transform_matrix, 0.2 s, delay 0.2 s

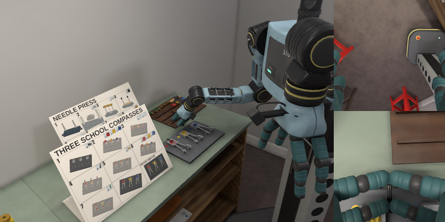R 401 -358 55, 31 -40 -86, -79 -62 0, 0, tips 19 -7 108, 19 7 108, -19 8 109, -19 -8 109. L 352 448 468, 0 0 -100, 0 -100 0, 112, tips 19 66 131, 19 -66 131, -19 -66 131, -19 66 131. Base. Camera 622 794 814, -12 -85 -51, -98 17 -5
right matrix: 0.536 -0.786 0.309 0.401 -0.678 -0.618 -0.398 -0.358 0.504 0.004 -0.864 0.055; gripper: 0.000; thumb: 0.019 -0.007 0.108; index: 0.019 0.007 0.108; middle: -0.019 0.008 0.109; ring: -0.019 -0.008 0.109
left matrix: 1.000 -0.001 -0.003 0.352 -0.001 -1.000 -0.001 0.448 -0.003 0.001 -1.000 0.468; gripper: 0.112; thumb: 0.019 0.066 0.131; index: 0.019 -0.066 0.131; middle: -0.019 -0.066 0.131; ring: -0.019 0.066 0.131
base: 0.000 0.000 0.000

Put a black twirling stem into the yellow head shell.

right matrix: 0.532 -0.787 0.311 0.406 -0.681 -0.617 -0.395 -0.325 0.503 -0.001 -0.864 0.045; thumb: 0.019 -0.006 0.108; middle: -0.019 0.006 0.108; ring: -0.019 -0.006 0.108
left matrix: 1.000 0.000 -0.001 0.352 0.000 -1.000 -0.002 0.448 -0.001 0.002 -1.000 0.468
